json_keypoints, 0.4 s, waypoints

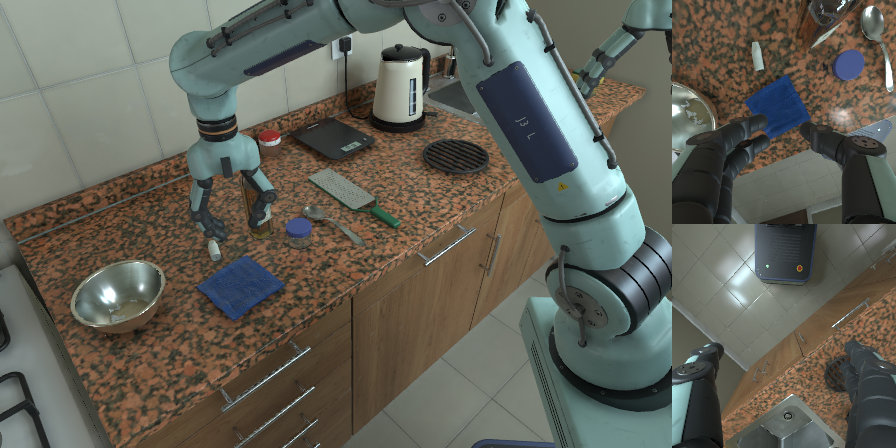R 531 24 297, 0 0 -100, 0 100 0, 152, tips 0 -92 177, 15 90 178, -15 90 178. L 245 773 156, -2 1 -100, 39 -92 -2, 40, tips 0 32 176, 15 -30 178, -15 -30 178. Camera -369 537 658, 77 7 -63, 7 -100 -2
{"right": {"points": [531.2, 23.6, 417.1, 531.2, -62.4, 297.0, 531.3, 109.9, 297.3], "thumb": [0.0, -91.7, 176.7], "index": [15.2, 90.1, 178.2], "middle": [-15.2, 90.1, 178.2]}, "left": {"points": [247.0, 772.3, 275.5, 256.4, 745.9, 155.1, 233.1, 801.0, 156.0], "thumb": [0.0, 32.1, 176.4], "index": [15.2, -30.3, 178.2], "middle": [-15.2, -30.3, 178.2]}}

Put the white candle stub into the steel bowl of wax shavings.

{"right": {"points": [531.1, 23.2, 417.3, 531.1, -62.8, 297.2, 531.2, 109.5, 297.4]}, "left": {"points": [330.3, 858.5, 192.7, 342.5, 833.8, 72.1, 314.7, 887.4, 73.4], "thumb": [0.0, 31.7, 176.3], "index": [15.2, -30.7, 178.2], "middle": [-15.2, -30.7, 178.2]}}
